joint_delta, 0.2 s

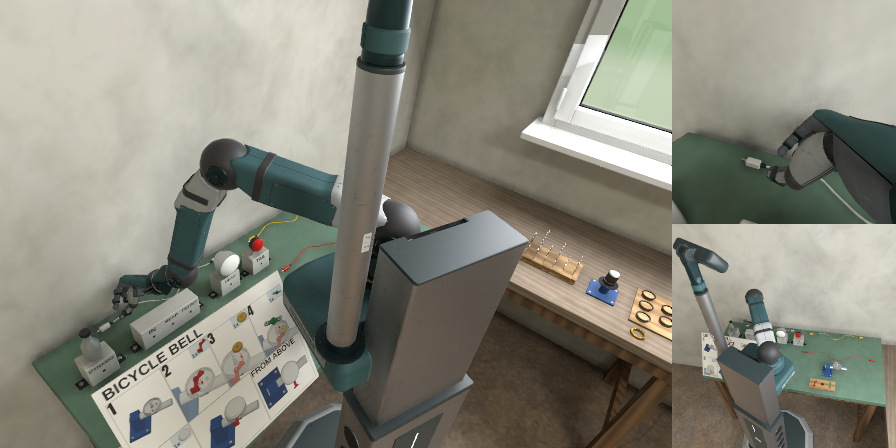R joints -49 70 93 -36 44, 460 512 45, -7 56 -83, 96 26 10, 11, tips 15 28 124, 15 65 126, 6 44 74. Torso joints 743. Camera -432 452 953, 66 -43 -61, -49 -87 9

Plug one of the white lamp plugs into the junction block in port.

R499502495503501499t500500500i500500500m500500500
